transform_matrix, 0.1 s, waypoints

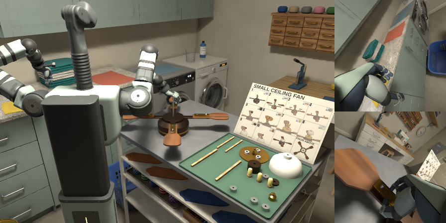R 543 -362 95, 10 -2 -100, -1 -100 2, 12, tips 13 21 91, 14 55 92, 5 38 53, -8 36 47. L 426 331 282, 0 0 -100, -99 -17 0, 48, tips 13 -9 104, 17 -70 106, 4 -70 105, -10 -71 103. Base. Camera -896 -343 712, 91 1 -42, 1 -100 -1
right matrix: 0.995 -0.007 0.096 0.543 -0.005 -1.000 -0.023 -0.362 0.096 0.022 -0.995 0.095; gripper: 0.012; thumb: 0.013 0.021 0.091; index: 0.014 0.055 0.092; middle: 0.005 0.038 0.053; ring: -0.008 0.036 0.047
left matrix: 0.167 -0.986 0.003 0.426 -0.986 -0.167 -0.002 0.331 0.002 -0.003 -1.000 0.282; gripper: 0.048; thumb: 0.013 -0.009 0.104; index: 0.017 -0.070 0.106; middle: 0.004 -0.070 0.105; ring: -0.010 -0.071 0.103
base: 0.000 0.000 0.000

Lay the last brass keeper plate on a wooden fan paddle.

right matrix: 0.996 -0.008 0.088 0.542 -0.007 -1.000 -0.021 -0.362 0.088 0.020 -0.996 0.096; gripper: 0.000; thumb: 0.013 0.029 0.088; index: 0.016 0.043 0.086; ring: -0.008 0.035 0.048
left matrix: 0.177 -0.984 0.004 0.425 -0.984 -0.177 -0.006 0.330 0.006 -0.003 -1.000 0.283; thumb: 0.013 -0.008 0.104; index: 0.018 -0.070 0.105; middle: 0.003 -0.070 0.106
